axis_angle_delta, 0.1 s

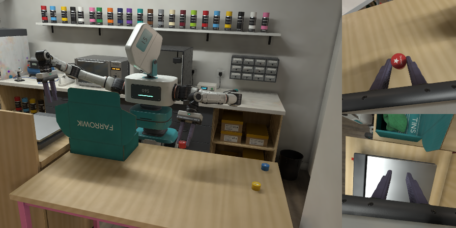R 416 -488 282, 0 14 -99, 100 2 0, 40. L 458 331 153, 59 -7 -80, -13 -99 0, 40. Base. Camera 1747 619 747, -91 -25 -32, -28 96 4

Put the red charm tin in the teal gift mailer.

right position: 0.0 0.0 0.0
left position: 0.1 -4.5 0.5; rotation: 0.00 0.00 -1.00 7.8; gripper: 3.7
base: 0.0 0.0 0.0
